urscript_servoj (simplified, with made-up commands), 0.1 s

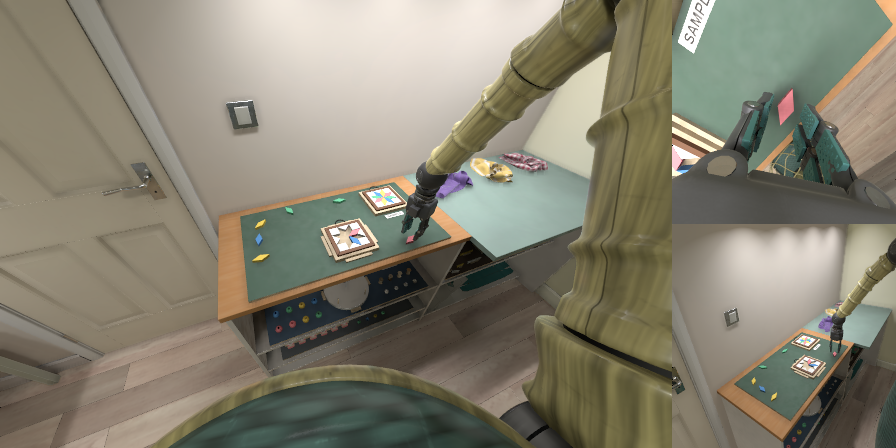R joints 142 18 -5 112 -22 -29 61, 671 -375 68, 0 1 -100, -83 -55 -1, 38. Torso joints 588. Base. Camera 132 -13 642, 73 -10 -68, -14 -99 0
servoj([2.4721, 0.3116, -0.0825, 1.9535, -0.3845, -0.5113, 1.0611])
rq_move(169)
set_torso([0.588])
set_base([0.000, 0.000, 0.0000])

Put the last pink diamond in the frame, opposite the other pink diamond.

servoj([2.4639, 0.3078, -0.0868, 1.9536, -0.3860, -0.5024, 1.0616])
set_base([0.000, 0.000, -0.0003])
